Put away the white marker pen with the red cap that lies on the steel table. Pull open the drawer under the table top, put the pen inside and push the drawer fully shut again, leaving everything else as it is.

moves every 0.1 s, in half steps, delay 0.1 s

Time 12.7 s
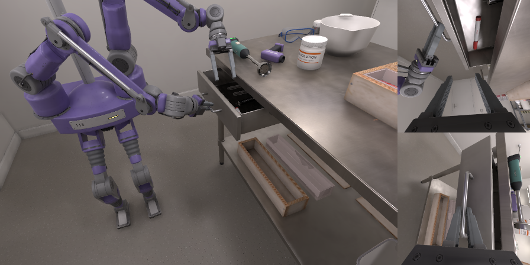C539 R505639463550550571554418519012e396549437 L518601449511572432599500516063e424507482

R596500533
R580500528 L502502500
R563500520
R545500515
R535500513
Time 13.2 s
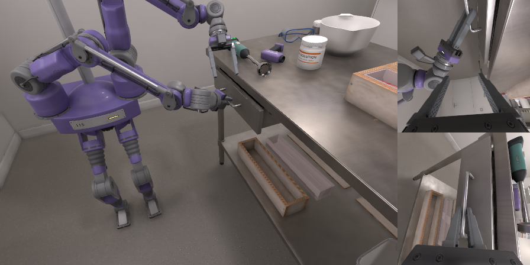C539 R525639470549550571555419520011e404563442 L518599449511572431599500516071e422507482

R529500510
R524500508
R520500505
R516500505
R518500505
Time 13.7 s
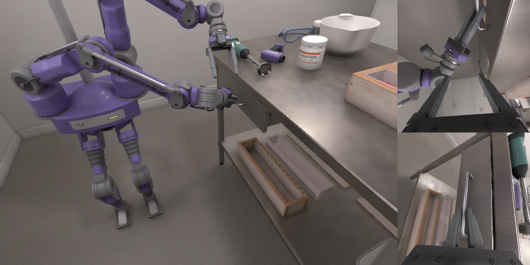C539 R530639472549550571555419520011e407568444 L518599449511572431599500516071e422507482

hold
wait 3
L506504500
L508504501
hold
hold
